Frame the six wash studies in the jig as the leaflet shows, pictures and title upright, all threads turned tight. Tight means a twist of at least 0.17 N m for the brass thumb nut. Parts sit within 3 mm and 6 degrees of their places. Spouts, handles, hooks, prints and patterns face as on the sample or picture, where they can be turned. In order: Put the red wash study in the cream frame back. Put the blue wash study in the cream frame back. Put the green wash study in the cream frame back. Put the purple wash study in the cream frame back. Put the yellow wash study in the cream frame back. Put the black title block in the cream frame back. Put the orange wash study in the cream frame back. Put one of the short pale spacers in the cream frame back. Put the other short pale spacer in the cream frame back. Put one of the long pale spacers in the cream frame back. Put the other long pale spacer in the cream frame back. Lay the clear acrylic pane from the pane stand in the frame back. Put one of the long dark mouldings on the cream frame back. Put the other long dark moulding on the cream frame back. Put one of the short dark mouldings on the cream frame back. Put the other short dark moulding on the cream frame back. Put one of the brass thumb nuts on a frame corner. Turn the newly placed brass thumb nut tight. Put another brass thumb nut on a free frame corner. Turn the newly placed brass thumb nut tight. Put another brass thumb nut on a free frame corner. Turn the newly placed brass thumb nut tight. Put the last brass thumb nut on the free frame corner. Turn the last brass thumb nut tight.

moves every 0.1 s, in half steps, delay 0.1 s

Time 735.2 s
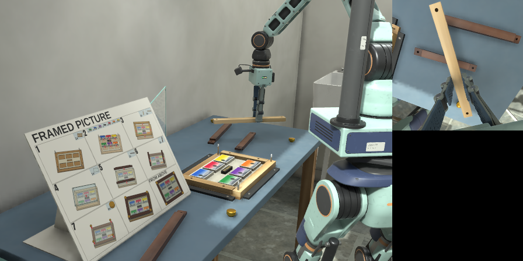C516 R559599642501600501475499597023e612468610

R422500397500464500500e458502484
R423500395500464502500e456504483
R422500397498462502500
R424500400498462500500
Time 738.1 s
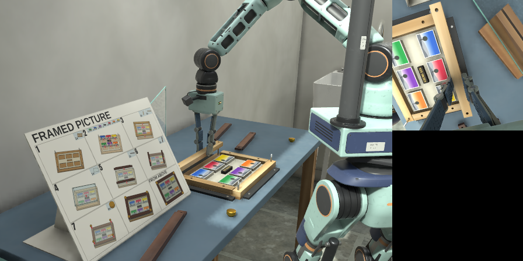C516 R512610580500600502413500549023e575481597

R500510500
R500512500
R500512500
R500512500
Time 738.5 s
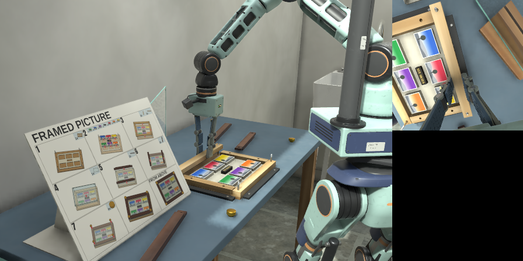C516 R512612580500600502413500549023e574482597

R500510500
R500510500
R500510500
R500512500
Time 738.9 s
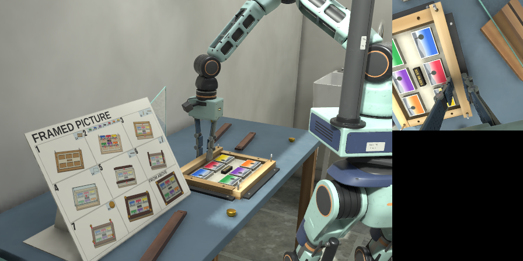C516 R512615580500600502413499549023e573484597

R500512500
R500508500
hold
hold
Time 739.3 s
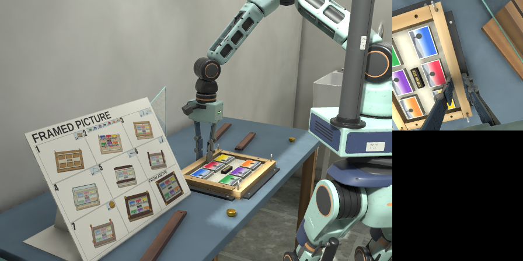C516 R512616580500600502413499549023e572485597

R500500500500500500510
R500500500500500500504
hold
hold
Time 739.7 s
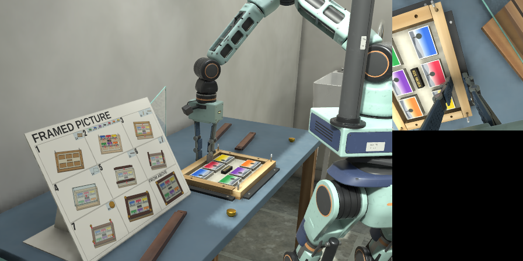C516 R512616580500600502413499549027e572485597

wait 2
R500498500
R500488500e499492504
R500474500e499476504
R500466500e498466502
R500468500e498468500
